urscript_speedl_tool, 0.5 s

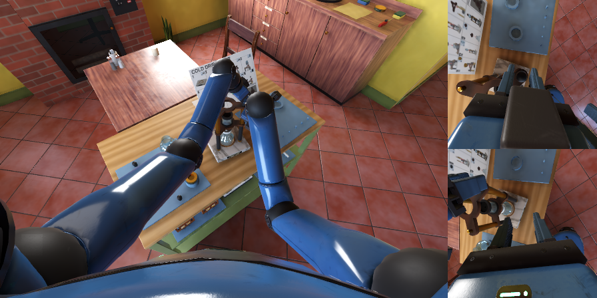R 118 577 485, 10 89 45, 82 18 -54, 45. L 92 589 633, 41 86 30, 58 1 -82, 34. Base. Head 3 57. Camera 917, 0 84 54, 100 0 0

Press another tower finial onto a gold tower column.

speedl(in_tool([-0.013, 0.020, -0.030, 0.10, 0.09, 0.03]), a=5) # right
rq_move(134) # right
speedl(in_tool([0.025, -0.001, -0.046, 0.00, 0.00, 0.00]), a=5) # left
rq_move(155) # left
set_base([0.000, 0.000, 0.000])
set_head([0.00, 0.00])
